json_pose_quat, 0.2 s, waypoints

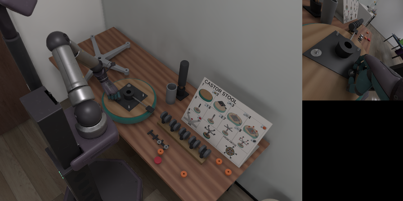R 342 250 65, 0 0 -100, 6 -100 0, 16, tips 17 25 106, 17 69 108, 6 44 73, -10 40 64, -21 39 58. Base. Camera -192 -673 1307, 43 47 -77, 74 -67 1
{"arm": {"position": [0.342, 0.250, 0.065], "rotation": [0.000, -1.000, -0.031, -0.002], "gripper": 0.016, "thumb": [0.017, 0.025, 0.106], "index": [0.017, 0.069, 0.108], "middle": [0.006, 0.044, 0.073], "ring": [-0.010, 0.040, 0.064], "little": [-0.021, 0.039, 0.058]}, "base": [0.000, 0.000, 0.000]}

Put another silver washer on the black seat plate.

{"arm": {"thumb": [0.017, 0.025, 0.107], "middle": [0.006, 0.043, 0.074], "ring": [-0.010, 0.040, 0.065]}}
